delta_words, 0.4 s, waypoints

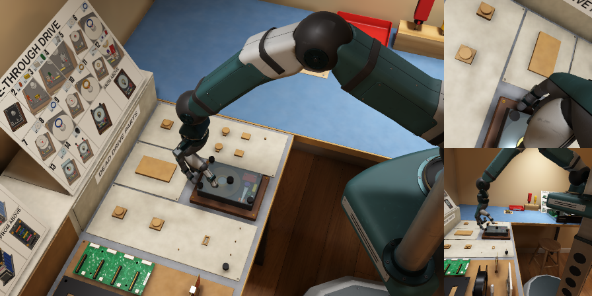R -48 1058 727, 45 80 -40, -60 60 53, 49, tips 15 3 125, 15 90 125, 6 44 74. Base. Camera 1145, 0 79 62, 100 0 0

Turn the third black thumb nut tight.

R right 4 away 11 ccw 54t500500500i500500500m500500500
